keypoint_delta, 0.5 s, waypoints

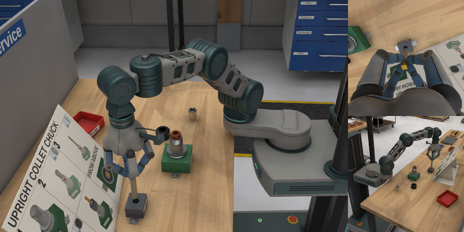R -150 685 721, 0 100 -1, -94 0 -34, 10, tips 0 -19 155, 14 0 153, 0 10 152, -13 0 153. Base. Camera 834, -3 58 81, 100 5 0

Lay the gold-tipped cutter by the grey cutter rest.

R498518501491500499509500505t500518489i482494489m500492496r517494489 B500500500
